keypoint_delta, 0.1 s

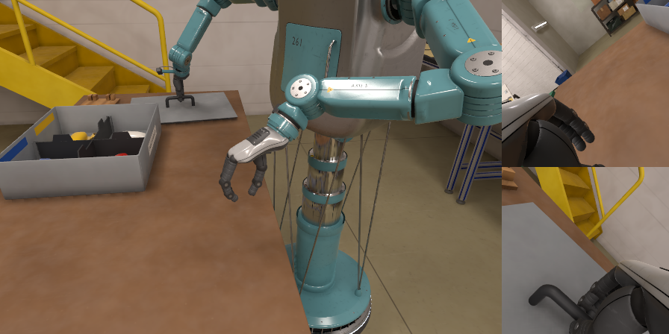R -303 459 1463, 0 100 1, -21 -1 98, 2, tips 15 38 124, 21 55 126, 4 56 125. L -17 377 592, -12 99 -7, 87 14 47, 30, tips 15 -24 124, 21 -69 125, 4 -69 125. Base. Camera 510, 0 48 88, 100 0 0

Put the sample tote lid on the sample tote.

R500498500500500504501500495t504531483i499476488m500489495 L500500500505500501497499497t500500500i500500500m500499500
